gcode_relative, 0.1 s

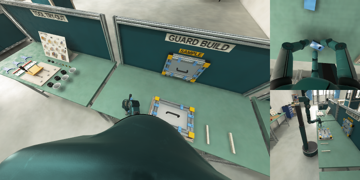R 366 139 23, -1 0 -100, -50 -87 0, 38, tips 0 -27 152, 23 14 153, -23 14 152. Base. Camera 97 16 842, 52 12 -85, 22 -97 0

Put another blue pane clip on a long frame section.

G91 G1 X-0.3 Y-0.1 Z-0.7 A0.0 B0.0 C0.0 S38.1
